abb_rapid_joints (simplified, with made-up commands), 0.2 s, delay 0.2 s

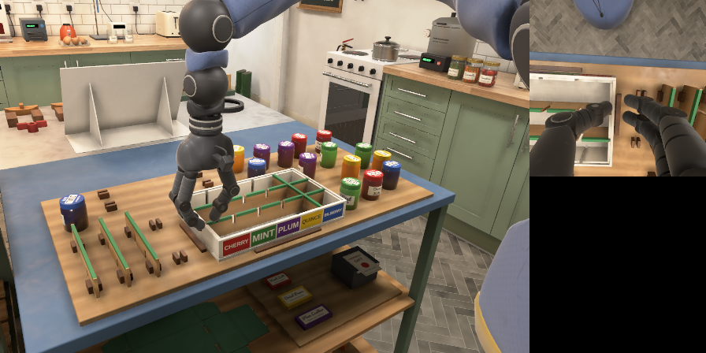R joints -28 108 11 128 -64 0 103, 502 -530 101, 2 1 -100, 86 52 2, 17, tips 0 -20 176, 15 19 178, -15 19 178. Torso joints 712. Base. Camera 424 172 525, -5 -90 -43, -100 3 5
MoveAbsJ [-28.4,108.1,10.5,128.2,-64.5,0.3,103.5], v10, fine, tool0;
g_MoveTo 17.0;
Set_thumb [0.0,-20.3,176.0];
Set_index [15.2,19.2,177.8];
Set_middle [-15.2,19.2,177.8];
Set_torso [712.4];
Set_base [0.0,0.0,0.0];

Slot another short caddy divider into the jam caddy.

MoveAbsJ [-40.2,117.8,19.0,124.1,-57.8,3.6,108.1], v300, fine, tool0;
g_MoveTo 17.1;
Set_thumb [0.0,-20.4,176.0];
Set_index [15.2,19.3,177.8];
Set_middle [-15.2,19.3,177.8];
